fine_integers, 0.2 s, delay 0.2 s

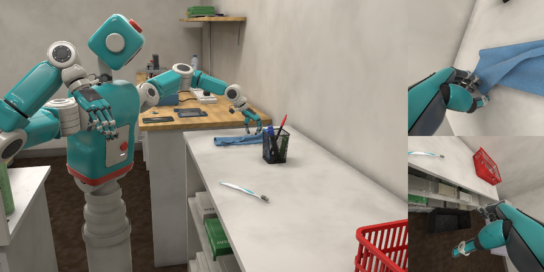R 289 -211 194, 0 0 -100, 100 0 0, 63, tips 10 -8 81, 14 69 82, 3 70 83, -8 70 80, -19 69 68. L 315 458 19, 0 0 -100, -97 -25 0, 18, tips 10 -17 82, 15 -45 83, 2 -45 82, -8 -45 80, -18 -45 72. Camera 847 -656 409, -53 79 -32, 83 56 0
28880,-21062,19443,-22205,-22182,23,6340,983,-763,8132,1394,6943,8211,259,6985,8272,-829,7007,8028,-1858,6865,6761,31495,45813,1856,24862,-19195,3,1757,979,-1717,8172,1452,-4470,8314,223,-4459,8238,-842,-4481,8014,-1772,-4549,7249

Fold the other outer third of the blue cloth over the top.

28835,-21169,19435,-22202,-22180,16,6340,982,-761,8133,1394,6941,8211,259,6984,8273,-830,7005,8029,-1858,6863,6762,31482,45701,746,24868,-19202,9,1736,932,-1741,8177,1449,-4465,8315,225,-4465,8236,-840,-4486,8011,-1767,-4564,7250
